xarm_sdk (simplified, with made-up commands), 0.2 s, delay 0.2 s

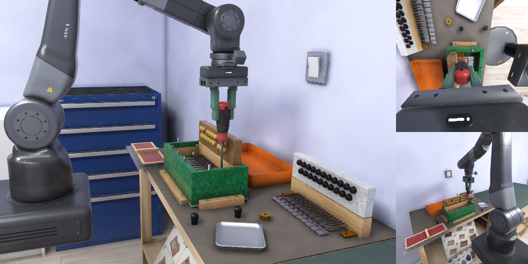R 498 -100 228, 0 0 -100, -100 -8 0, 31. Base. Camera 161 -893 387, 32 92 -23, 95 -32 1
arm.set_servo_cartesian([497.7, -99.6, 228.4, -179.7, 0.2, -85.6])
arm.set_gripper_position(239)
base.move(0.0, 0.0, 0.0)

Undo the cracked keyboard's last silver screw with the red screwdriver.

arm.set_servo_cartesian([498.1, -100.2, 224.2, -179.9, 0.1, -34.5])
arm.set_gripper_position(0)
